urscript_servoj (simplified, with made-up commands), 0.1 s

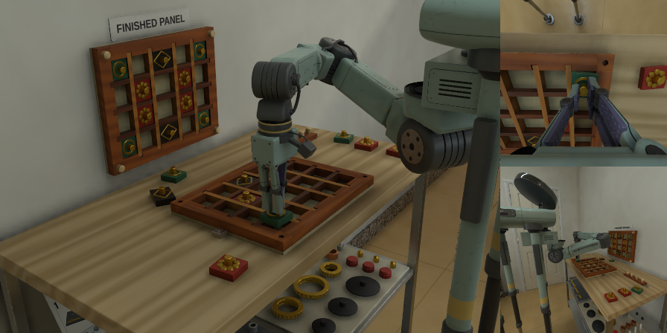R joints 31 104 -70 135 -66 93 -72, 462 203 77, 0 0 -100, 0 100 0, 12. Torso joints 619. Base. Camera -95 995 548, 57 -73 -38, -79 -61 -3
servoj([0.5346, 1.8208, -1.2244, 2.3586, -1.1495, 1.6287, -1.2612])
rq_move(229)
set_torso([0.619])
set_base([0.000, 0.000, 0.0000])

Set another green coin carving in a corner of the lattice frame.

servoj([0.5333, 1.8159, -1.2271, 2.3604, -1.1546, 1.6299, -1.2766])
rq_move(254)
set_base([0.000, 0.000, -0.0001])
